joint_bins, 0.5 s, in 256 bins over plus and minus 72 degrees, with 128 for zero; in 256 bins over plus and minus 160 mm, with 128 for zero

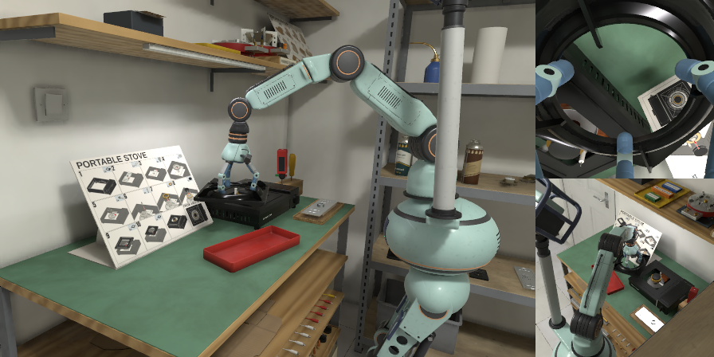R joints -30 43 75 -4 56 6, 538 304 153, 5 2 -100, 90 43 5, 100, tips 0 -58 146, 50 29 148, -50 29 148. Torso joints 314. Base. Camera -98 1260 443, 46 -86 -22, -88 -48 4

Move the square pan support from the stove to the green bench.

128 128 128 128 128 128 255 128 128 128 128 128 128 128 128 128 128 128 142 128
